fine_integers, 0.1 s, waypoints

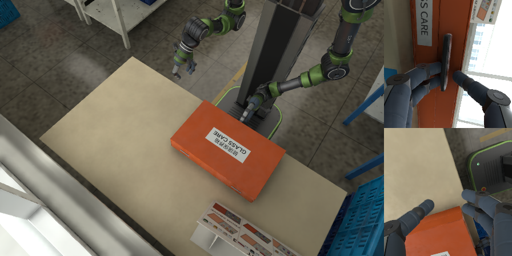R 418 -234 987, 0 0 -100, -97 26 0, 40, tips 0 -29 146, 12 28 147, -12 28 147. L 394 96 862, 99 0 -16, 16 0 99, 14, tips 0 15 145, 12 -16 147, -12 -16 147. Base. Camera 1031 268 1964, -37 -27 -89, -61 80 1
41797,-23398,98672,19116,-24929,-64,4010,0,-2914,14563,1151,2797,14676,-1152,2814,14699,39383,9604,86153,13260,13284,11330,1392,0,1529,14506,1152,-1577,14684,-1151,-1568,14698,0,0,0

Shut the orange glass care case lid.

41801,-23441,98725,19118,-24933,-70,4054,0,-2953,14560,1152,2810,14670,-1152,2828,14693,38162,9583,86111,13284,13309,11343,2907,0,2627,14569,1151,-2127,14617,-1152,-2120,14631,-51,70,3
